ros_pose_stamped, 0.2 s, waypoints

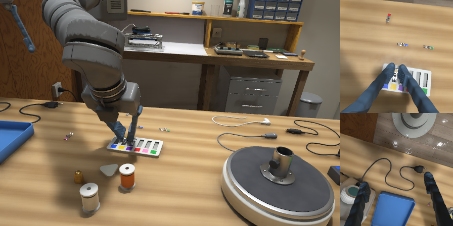R 473 136 176, 0 0 -100, -79 62 0, 124. L 454 541 30, -46 -16 -87, -33 94 0, 7. Camera 824 841 319, -80 -40 -44, -47 88 5
right_pose: {position: {x: 0.4727, y: 0.1356, z: 0.1757}, orientation: {x: -0.438, y: 0.899, z: 0.000, w: 0.000}}
right_gripper: {position: 0.1240}
left_pose: {position: {x: 0.4536, y: 0.5413, z: 0.0301}, orientation: {x: 0.163, y: -0.953, z: 0.043, w: 0.251}}
left_gripper: {position: 0.0074}

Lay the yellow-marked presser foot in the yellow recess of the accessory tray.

left_pose: {position: {x: 0.4536, y: 0.5413, z: 0.0281}, orientation: {x: 0.164, y: -0.953, z: 0.043, w: 0.251}}
left_gripper: {position: 0.0064}
